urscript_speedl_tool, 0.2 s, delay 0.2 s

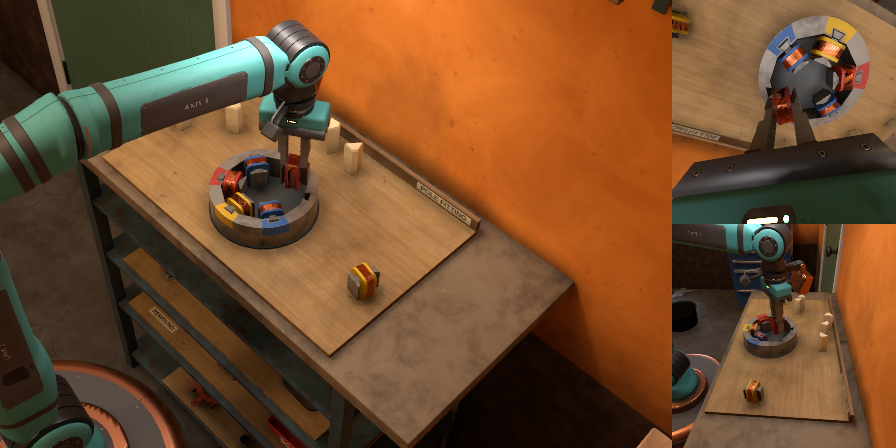R -23 1050 1055, 0 100 0, -98 0 19, 24. Camera 1197, 4 76 65, 100 -5 0

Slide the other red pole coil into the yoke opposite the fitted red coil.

speedl(in_tool([0.000, 0.000, 0.000, 0.00, 0.00, 0.00]), a=5)
rq_move(254)
